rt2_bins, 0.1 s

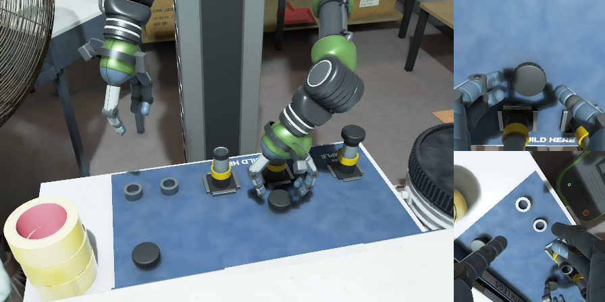R 408 -276 197, 0 0 -100, -84 54 0, 52, tips 0 -35 146, 12 34 147, -12 34 147. L 517 -10 64, 0 0 -100, -9 -100 0, 59, tips 0 38 145, 12 -38 147, -12 -37 147. Base. Camera 1112 -255 663, -76 17 -63, 22 98 0

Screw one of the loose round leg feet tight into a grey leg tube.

0 128 128 128 128 128 128 150 128 128 128 128 128 128 128 128 128 128 128 123 128 128 128 155 128 127 128 128 129 128 128 129 128 128 128 128
